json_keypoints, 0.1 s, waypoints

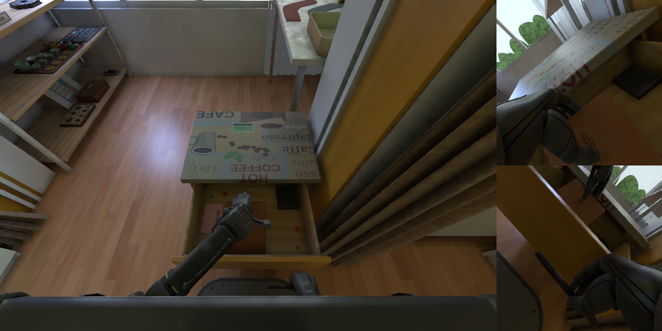R 173 -149 464, 0 0 -100, 99 15 0, 5, tips 13 29 105, 20 48 106, 5 45 106, -9 36 47, -19 35 43. L 403 -2 528, 5 -10 -99, -100 0 -5, 59, tips 13 -5 104, 18 -75 105, 3 -78 105, -10 -75 102, -23 -73 92. Base. Head 0 54. Camera 124 -1 1194, 58 0 -81, 0 -100 0
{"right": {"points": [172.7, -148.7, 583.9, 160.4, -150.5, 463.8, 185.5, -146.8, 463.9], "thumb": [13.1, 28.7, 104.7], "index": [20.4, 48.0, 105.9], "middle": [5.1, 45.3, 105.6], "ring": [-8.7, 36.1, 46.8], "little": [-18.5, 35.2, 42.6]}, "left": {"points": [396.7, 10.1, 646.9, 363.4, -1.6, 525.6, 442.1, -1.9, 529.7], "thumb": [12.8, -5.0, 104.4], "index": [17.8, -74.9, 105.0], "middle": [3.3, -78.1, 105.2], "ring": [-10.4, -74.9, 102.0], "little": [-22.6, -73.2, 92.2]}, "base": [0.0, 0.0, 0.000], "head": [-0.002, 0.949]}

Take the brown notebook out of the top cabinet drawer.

{"right": {"points": [172.1, -149.3, 584.0, 162.9, -150.2, 464.0, 182.7, -147.2, 464.1], "thumb": [14.6, 42.2, 99.8], "index": [19.0, 40.1, 103.1], "middle": [5.2, 38.8, 102.0], "ring": [-8.8, 36.3, 46.5], "little": [-18.2, 35.3, 42.7]}, "left": {"points": [356.6, 10.0, 674.5, 337.3, -1.7, 552.4, 400.9, -2.0, 559.2], "thumb": [12.9, -4.8, 104.3], "index": [17.8, -70.2, 105.1], "middle": [3.3, -67.5, 105.2], "ring": [-10.4, -72.2, 101.9], "little": [-23.1, -75.4, 91.3]}, "base": [-0.1, -0.1, 0.000], "head": [-0.004, 0.949]}
